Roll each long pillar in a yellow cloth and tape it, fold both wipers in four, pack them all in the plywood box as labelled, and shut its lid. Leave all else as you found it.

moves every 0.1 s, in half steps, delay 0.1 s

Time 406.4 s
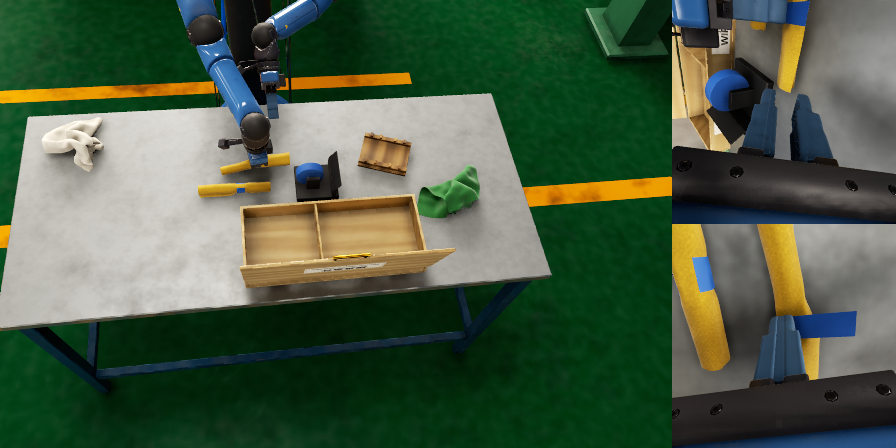C561 R468856496495598517472483595000e433785555 L484835526513567427490574567018e521804635

L545482507518508483509
L540482503519510481500
L538482502519510481505
L538484502521510480500
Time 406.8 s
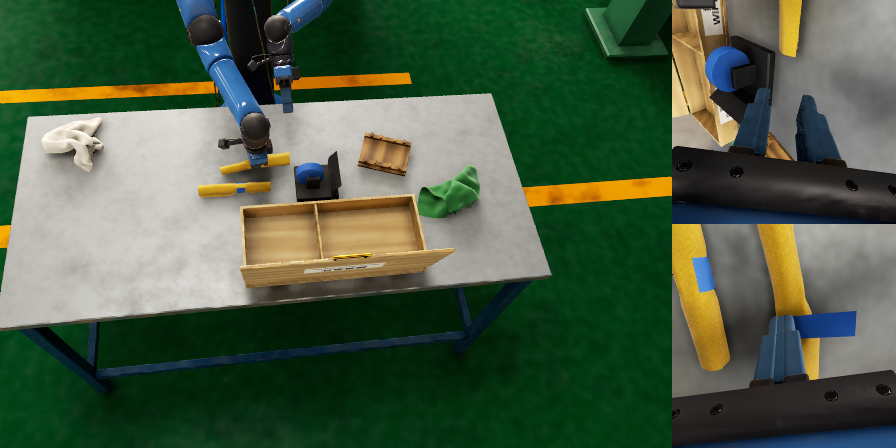C561 R468856496495598517472483595000e433785555 L493832528517574435504565576032e519804635

R498504501 L536484503520510478504
L534482504518510479500
L534482504519512481505
L536484503519510481500
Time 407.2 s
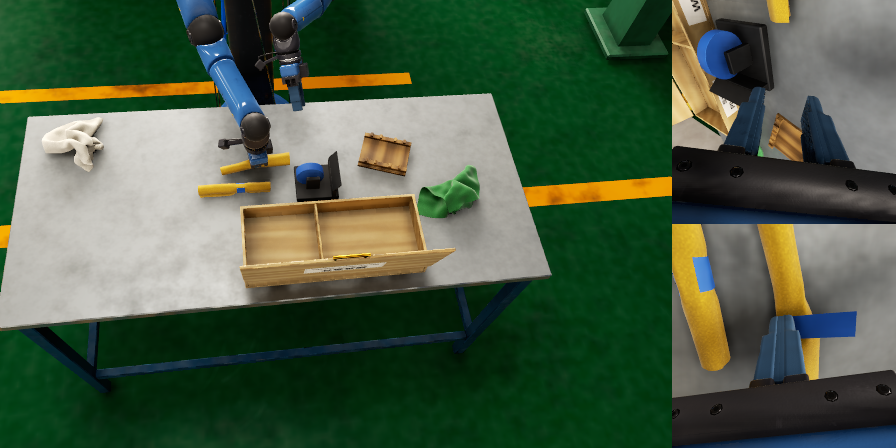C561 R468856495495598517472483595000e434785555 L501828529524580445520551584041e516805631

L535482502519510481504
L537480501521510480500
L540480499521510480504
L545480499519510481500
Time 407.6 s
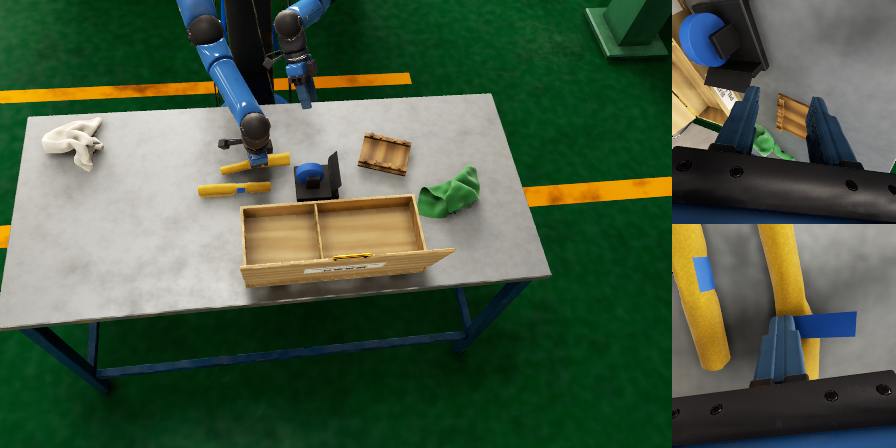C561 R468856495495598517472483595000e434785555 L509824529532584455533534588049e513805625

L549478498517510482507
L553474496515512485500
L558474494512512489507
L566474487510512490500
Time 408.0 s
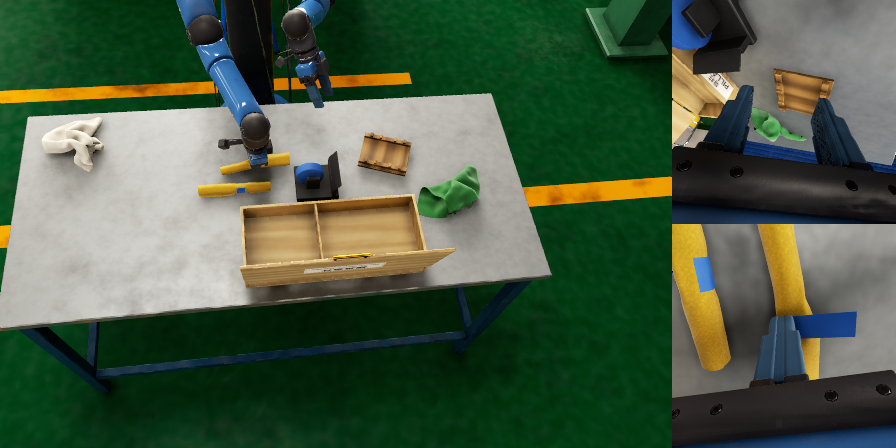C561 R468856495495598517472483595000e434785555 L521819529538585463544519588063e512805620

L570470482509512491507
L576470481510512493500
L582468479510514493506
L584468475509514491500
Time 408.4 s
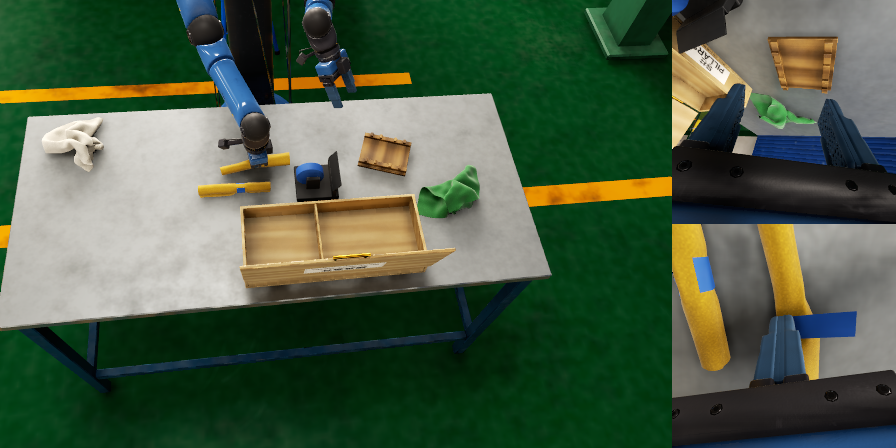C561 R468856495495599517472483595000e433785555 L537812525540585465554509584076e513804612

L584468475509512491504
L571474480508508493500
L551480486506506494500
L527490492
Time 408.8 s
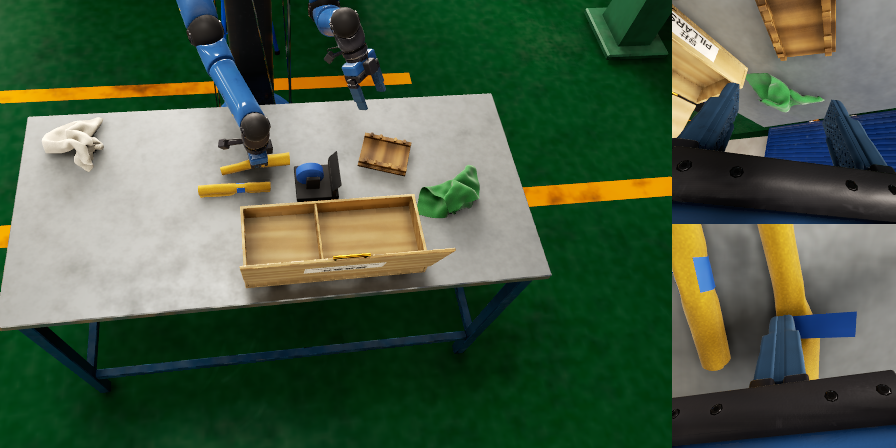C561 R468856495495598517472483595000e433785555 L554806520541585467561501579080e517803603

hold
hold
L498498501
hold
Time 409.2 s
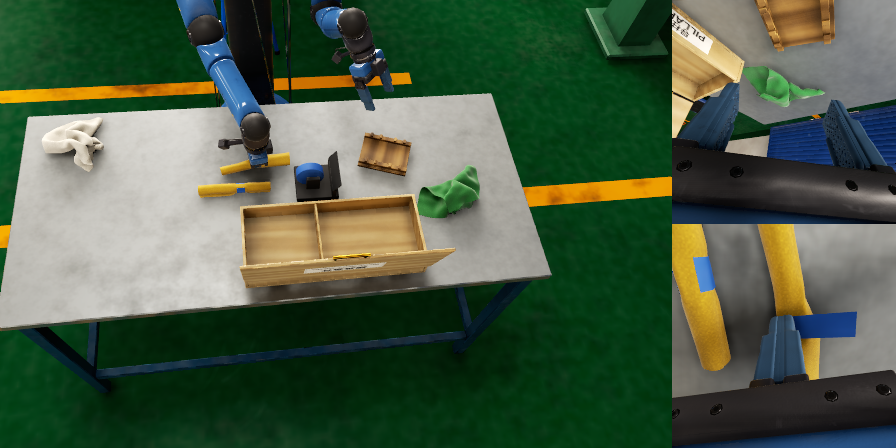C561 R468856495495598517472483595000e434785555 L556805520542585467562500579080e517802602

hold
R498498501
R498492501497502499500
R498486501496508500500
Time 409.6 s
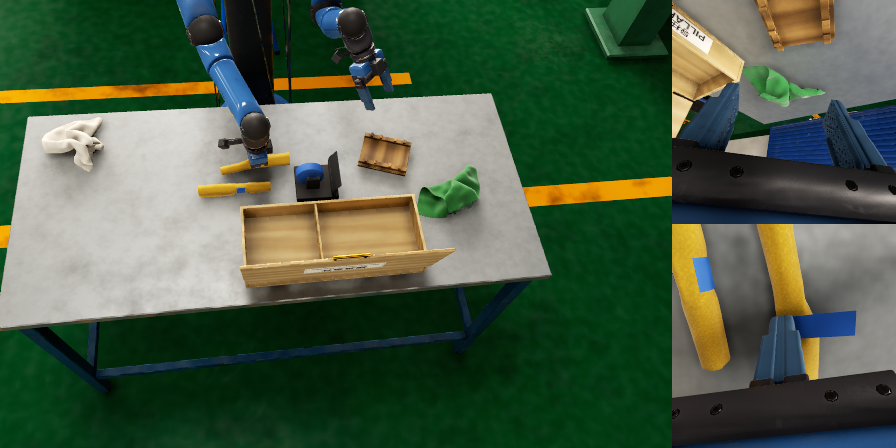C561 R468856495495599516473483595000e433786556 L556805520542585467561500579080e517802602

R499482503496516500500
R499482503496524500500
R499488503495530503500
R499490503495532503500
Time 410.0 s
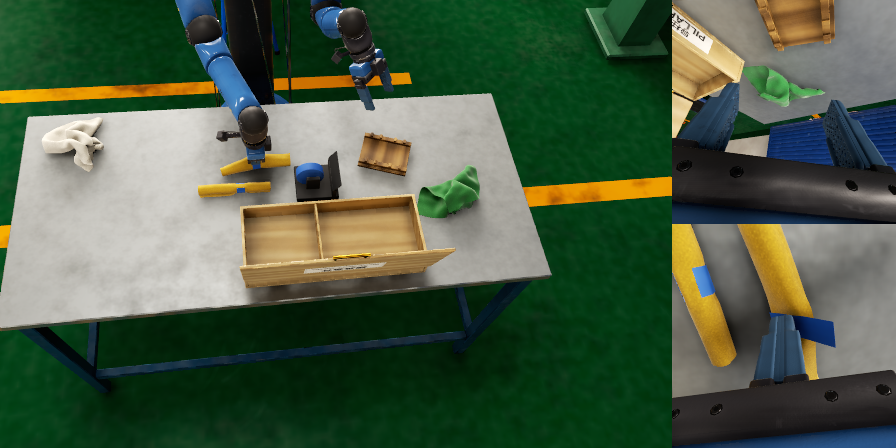C561 R468852496497599513490487599000e432788558 L556805520542585467561500579080e517802602

R502490504495534503500
R500492504495534503500
R497494504495534503500
R497496504496534502500
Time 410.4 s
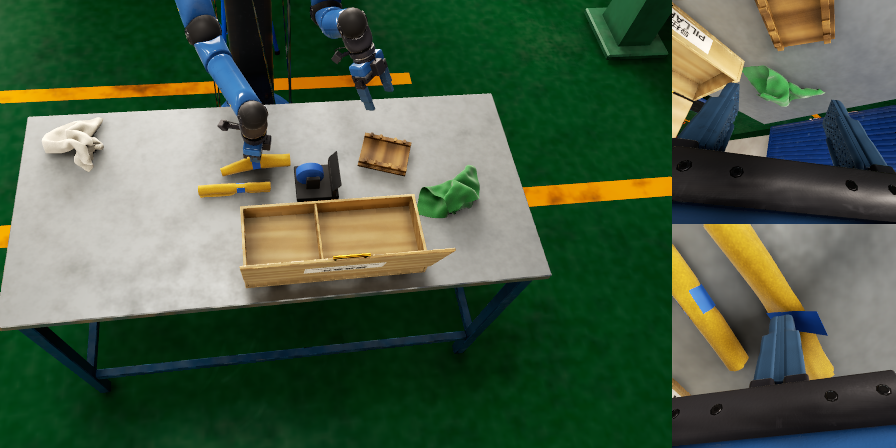C561 R468850497498600509516491598000e431790561 L556805520542585467561500579080e517802602

R500498504496534502500
R500500504496534502500
R500500504496532502500
R498498505496532500500
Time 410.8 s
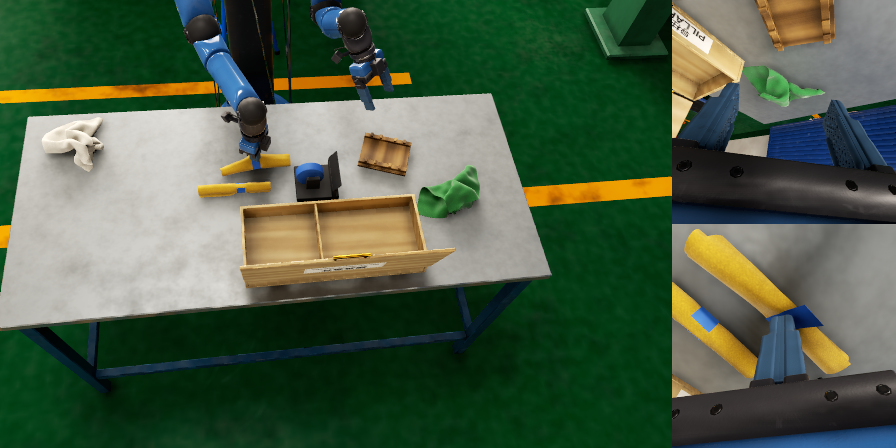C561 R468850498498600507541494591000e430792563 L556805520542585467561500579080e517802602

R498498505496534500500
R498500505498534501500
R498500505498534501500
R498500505496534502500
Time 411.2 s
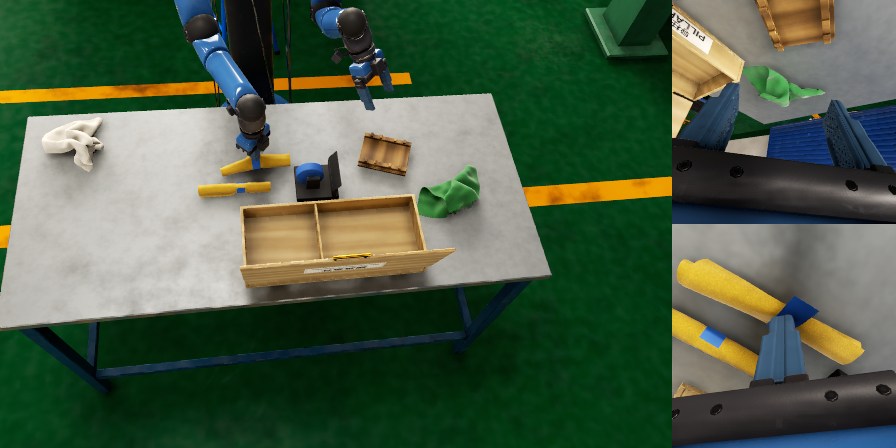C561 R467850499499600505563496578000e429793565 L556805520542585467561500579080e517802602

R498500505496534500500
R498500505496534500500
R498500505496534502500
R500500504498534501500
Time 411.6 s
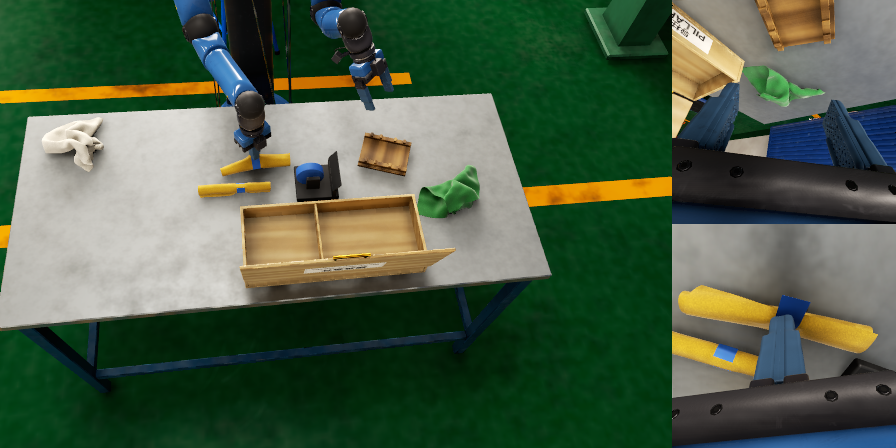C561 R467850500499600502581499559000e428794568 L556805520542585467561500579080e517802602

R498504505497534499500
R497510504497534499500
R499514503500532500500
R499512503500526500500
